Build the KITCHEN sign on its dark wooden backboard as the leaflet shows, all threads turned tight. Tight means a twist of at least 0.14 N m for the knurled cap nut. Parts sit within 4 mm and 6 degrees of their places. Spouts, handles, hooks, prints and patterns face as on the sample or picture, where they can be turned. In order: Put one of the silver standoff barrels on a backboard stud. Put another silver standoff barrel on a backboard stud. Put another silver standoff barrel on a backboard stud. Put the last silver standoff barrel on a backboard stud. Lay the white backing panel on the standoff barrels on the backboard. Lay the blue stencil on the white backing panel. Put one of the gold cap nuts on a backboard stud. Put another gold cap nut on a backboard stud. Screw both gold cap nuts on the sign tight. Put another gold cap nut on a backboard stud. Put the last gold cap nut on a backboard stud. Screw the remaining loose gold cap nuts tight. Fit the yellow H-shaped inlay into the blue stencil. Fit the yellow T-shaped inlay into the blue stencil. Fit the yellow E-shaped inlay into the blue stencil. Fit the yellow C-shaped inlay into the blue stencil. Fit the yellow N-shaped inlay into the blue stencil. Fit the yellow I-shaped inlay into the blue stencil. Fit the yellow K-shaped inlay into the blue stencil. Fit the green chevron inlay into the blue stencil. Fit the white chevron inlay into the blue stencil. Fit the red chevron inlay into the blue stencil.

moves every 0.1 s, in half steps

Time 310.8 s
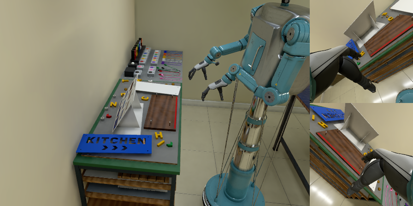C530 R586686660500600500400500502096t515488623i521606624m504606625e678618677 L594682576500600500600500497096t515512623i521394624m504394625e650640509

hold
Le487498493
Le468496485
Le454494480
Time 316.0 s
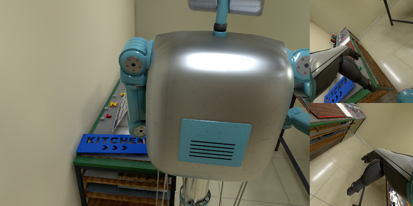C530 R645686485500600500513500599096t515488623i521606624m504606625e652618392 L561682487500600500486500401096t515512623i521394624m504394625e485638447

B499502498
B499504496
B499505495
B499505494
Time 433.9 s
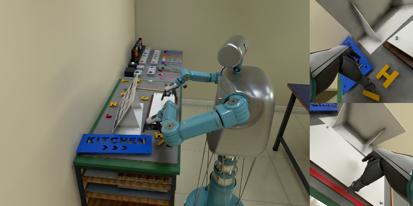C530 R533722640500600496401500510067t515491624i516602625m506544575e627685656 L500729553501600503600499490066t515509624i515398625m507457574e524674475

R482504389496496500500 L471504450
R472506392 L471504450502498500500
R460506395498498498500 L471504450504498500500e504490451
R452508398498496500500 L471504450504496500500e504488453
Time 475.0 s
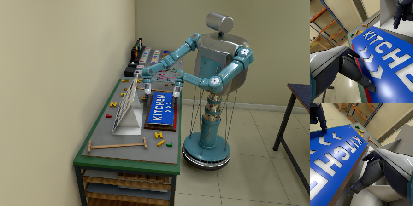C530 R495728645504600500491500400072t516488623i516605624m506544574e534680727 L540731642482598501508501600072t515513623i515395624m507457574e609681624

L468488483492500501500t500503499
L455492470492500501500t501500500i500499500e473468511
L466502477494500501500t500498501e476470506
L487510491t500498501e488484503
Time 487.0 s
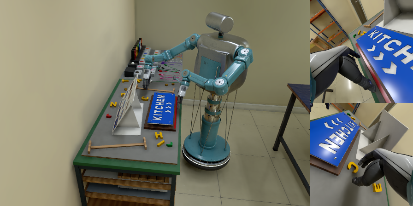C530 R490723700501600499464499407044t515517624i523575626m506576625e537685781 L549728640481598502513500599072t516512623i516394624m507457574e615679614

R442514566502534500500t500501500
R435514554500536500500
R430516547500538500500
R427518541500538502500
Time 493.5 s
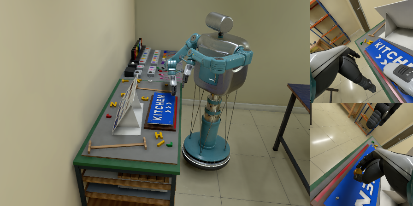C530 R542720666500600500498500400019t515527625i524560626m506561625e542697758 L556690650481598503516500599072t516512623i516394624m507457574e602640610

B503501450
B504500440
B504500433
B504501429
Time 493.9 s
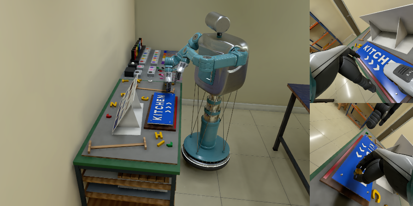C530 R533720683501600500481500402019t515527625i524560626m506561625e550697773 L545691665482598506533500594072t516512623i516394624m507457574e583640617

B504501427
B504501428
B504500432
B504500439
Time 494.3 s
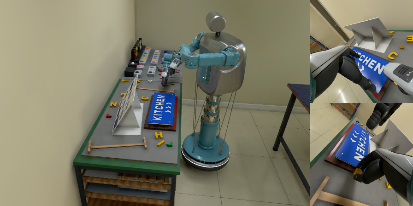C530 R528720706500600500460500408019t515527625i524560626m506561625e564697790 L536690685484598510553500585072t516512623i516394624m507457574e563640631

B503501448
B503501460
B502500472
B501500486
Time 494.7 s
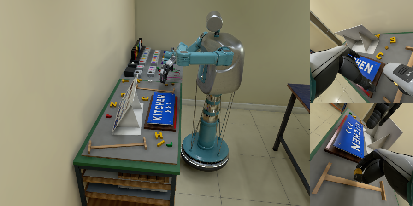C530 R527720719500600500449500414019t515527625i524560626m506561625e574697798 L532690697485598512563500578072t516512623i516394624m507457574e551640641

hold
Rt502517495i499490497m500494498
hold
hold
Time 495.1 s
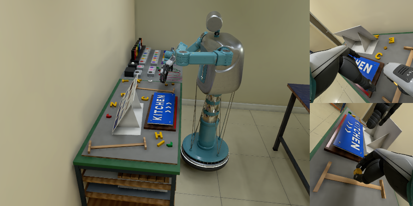C530 R527720720500600500448500415019t515527624i524560626m506562625e574697798 L532690698485598512564500577072t516512623i516394624m507457574e551640641

R502500496500498500500 L500498496
R515506468500490500500 L499488470498504498500e505472471
R528512437500480500500 L500478440496510496500e516436438
R538514412500472500500 L500470416495512494500e530412417
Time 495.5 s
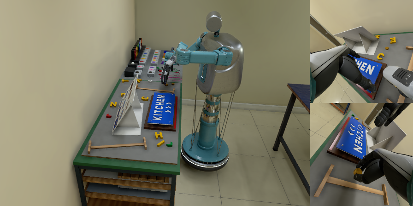C530 R530722714501600500454500411019t515527624i525560626m506562626e573698794 L532688693487599511567501575072t516512623i516394624m507457574e552634635

R541516402500468502500 L499466404493514493500e546406407
R545520399500468500500 L501466400493514491500e555426404
R541518404500468500500 L499462400493514491500e561456400
R538514414500472500500 L501462401493514493500e564478406
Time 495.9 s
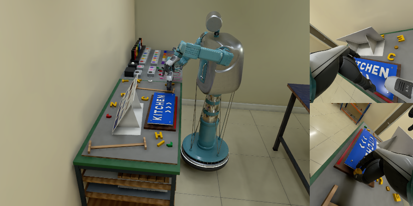C530 R539725693500600500476500403019t515527624i525560626m506562626e569699780 L532681672493599508574500567072t516512623i516394624m507457574e563619615

R532512433500478500500 L501466401491514493500
R516506460498488500500 L499464404491514495500
L499466406491514495500
R502500500 L501470420493512495500
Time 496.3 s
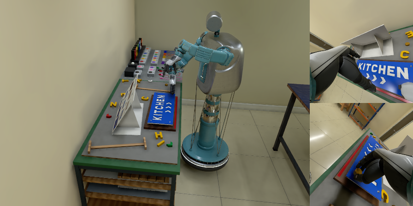C530 R543727684500600500486500401019t515527624i525560626m506562626e568699772 L532674651498600503581500559072t516512623i516394624m507457574e578619596

L500476436494510497500
L499486464
L499496486
hold
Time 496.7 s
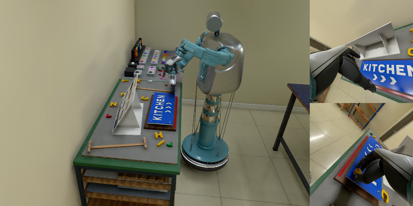C530 R543727684500600500486500401019t515527624i525560626m506562626e569699772 L532670642499600500583500556072t516512623i516394624m507457574e586620590

hold
hold
Re487490507
Re464468521
R498498500500498500500e450450529
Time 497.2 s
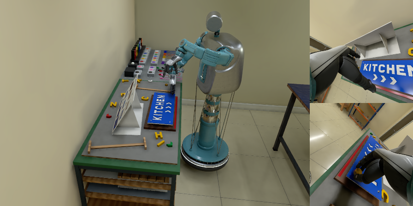C530 R543727684500600500486500401019t515527624i525560626m506562626e565696774 L532671642499600500583500556072t516512623i516394624m507457574e585621590

R498498500e448440527
R500500500500500500500e452436523
Re454434518 L500500500500500498500
Re457430512 Le500492502
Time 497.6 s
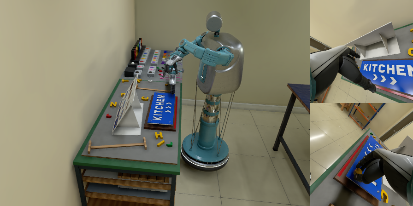C530 R543727684500600500486500401019t515527624i525560626m506562626e555683779 L532670642500600500583500556072t516512623i516394624m507457574e585621590

Re460428506
Re464428501
R500504500e478450498
R502508498t503516495i497489496m500493497e492482497
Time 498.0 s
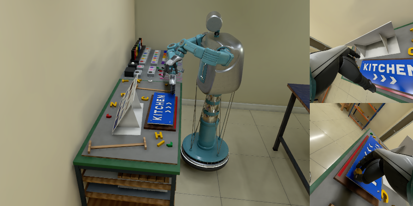C530 R543727684500600500486500401019t515527624i525560626m506562626e548670780 L532670642500600500583500556072t516512623i516394624m507457574e585620591

R502510498e500500496
R502512500
R500508500
R500506500
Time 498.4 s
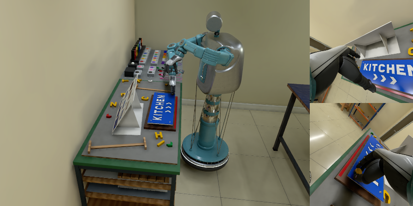C530 R543729684500600500486500401019t517527624i524561626m506562625e548670779 L532670642500600500583500556072t516512623i516394624m507457574e585620591

R500504502500504500500
R500504502500508500500
R500504502502524500500
R498504502502542500500
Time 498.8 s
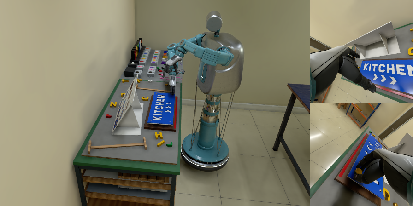C530 R543729684500600500479500402019t517527624i524560626m506562625e549671779 L532670642500600500583500556072t516512623i516394624m507457574e585620591

R498504502500566500500
R498504502500588500500
R498504502500600500500t500516496
R498504502500604500500e530552437
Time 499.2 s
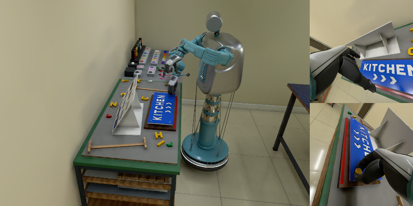C530 R543730684501600500430500429019t517527624i524561626m506561625e554682775 L532670642500600500583500556072t516512623i516394624m507457574e585620591

R498504502500604500500e525536423
R498504502502604502500
R500504502502604502500e526516409
R500504504502604500500e516494408 L500500500
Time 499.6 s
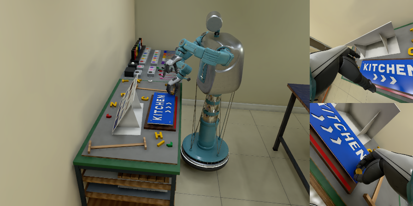C530 R543730684501600500400501495019t515527624i524560626m506561625e559688758 L532670642500600500583500556072t516512623i516394624m507457574e585620591

R500504504502590500500e509482421
R500504502502572500500e492460438
R500502502500544502500e484456461
R500502502500520502500
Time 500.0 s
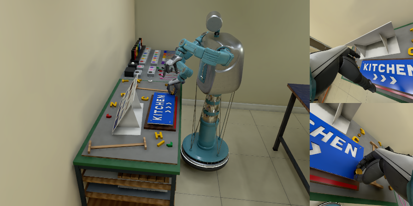C530 R542730684500600500410500544019t515526624i524560626m506561625e558681746 L532670642500600500583500556072t516512623i516394624m507457574e585620591

hold
hold
R500500500500500500500
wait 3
R500502500500498500500t502513497i499493498m500496499
R500504500502498500500t501504499i500498499m500498499
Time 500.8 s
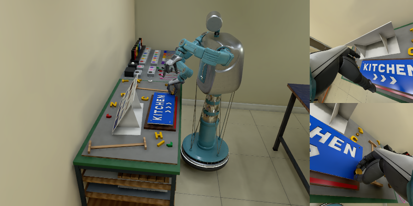C530 R542729684500600499411500546020t515526624i524560626m507562625e558680745 L532670642500600500583500556072t516512623i516394624m507457574e585620591

Rt500499500i500501500m500501500
R500504500500502500500t500499500
R500500500t500498500i499502500m500502500
R500494500t500498500i500502500m500503500e496492498
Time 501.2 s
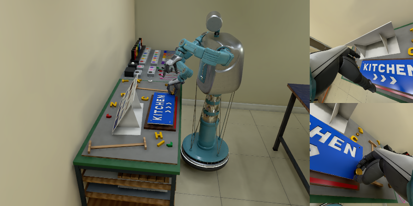C530 R542730684500600500412500547023t515524624i524562626m507563625e558680745 L532670642500600500583500556072t516512623i516394624m507457574e585620591

R500480500t500495500i500507500m500507500e484470498
R500468500t500492500i500514499m500511500e476456496
R500474500t500494500i500511499e484466496
R500490502502500498500t500499500m500505500
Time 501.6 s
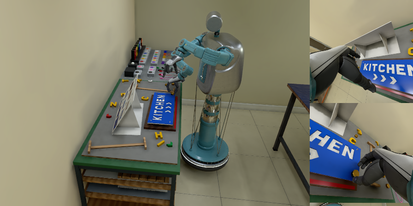C530 R542725684500600500412500547041t515518624i524573625m507573625e555674745 L532670642500600500583500556072t516512623i516394624m507457574e585620591

Ri500501500
R500500500
hold
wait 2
Li501500500m499500504
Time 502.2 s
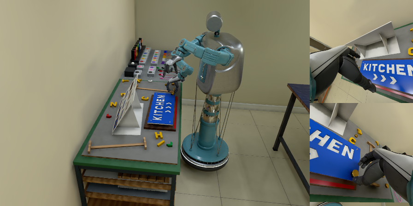C530 R542725685501600500412500547041t515519624i524574625m507575625e555674744 L532670642500600500583500556072t516512623i516394624m507457574e585619591

Li504500500m498495522
Li506500500m498473543
Li507498500m501448545
Li504497499m502448528
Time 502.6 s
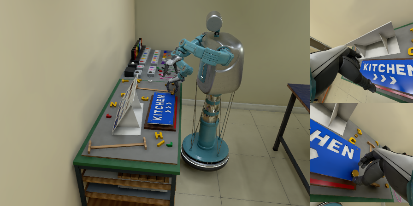C530 R542725685501600500412500547041t515519624i524574625m507575625e555674744 L532670642500600500583500556081t516512623i521398625m505434617e585619591

Lm501462508
Lm500481500
hold
hold
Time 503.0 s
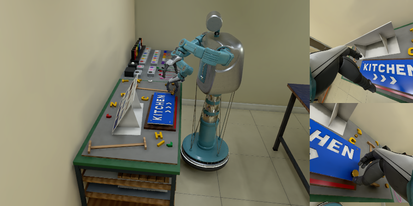C530 R542725685501600500412500547041t515519624i524574625m507575625e555674744 L532670642500600500583500556096t515512623i523398625m506394625e585619591

Lm500499500
R499494508 Lt500492501i501502500m500504500
R493476535e475472530 Lt500486501i501507500m500510500
R486458562e457446556 Lt500485501i501509500m500512500
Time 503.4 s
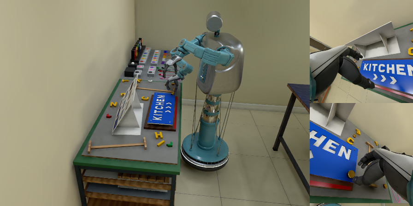C530 R542721689500600500412500547041t515519624i524574625m507575625e553672747 L532670642500600500583500556085t516502624i524404627m506400625e585620591

R480446582e455436575 Lt500487500i500506499m500512500
R478442590500498500500e460426584 L501504510500502500500t499487500i500507499m500512500
R479438594e464406590 L505520536500512500500t499486500i500509499m500512500
R479438596e474390591 L510536563500520500500t500493500i500510500m500512500
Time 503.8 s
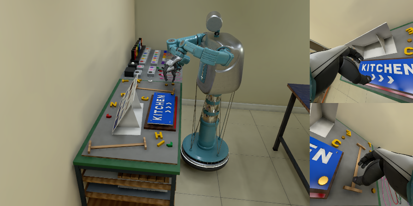C530 R537709708500600500411500546041t515519624i524574625m507575625e544656764 L533673647500600500586500551056t515486624i524414625m506415625e584620592

R479438596e488386589 L514546583500526500500t500496500i500512500m500511500
R479436594e503384592 L517550593500528500500t500498500i500505500m500505500
R479436594e519384591 L517554595500530500500t500498500i500505500m500503500
R479436594502498500500e531404594 L517552595500530500500i500501500m500502500
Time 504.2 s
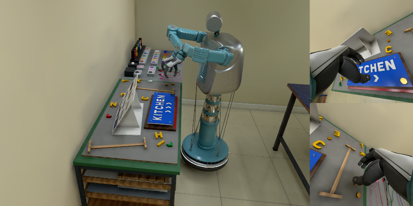C530 R533696728500600500411500546041t515519624i524574625m507575625e544632783 L536684666500600499595500532046t515484624i524423625m506423625e572621602

R481438594e540436601 L517552595500530500500t500501500m500501500
R481440594 L515554597502530500500t500499500i500501500m500501500
R478438592500500498500 L515552595502530500500t500493499i500504499m500504499
R478438592 L515552595500530500500t500499500i500501500m501500500
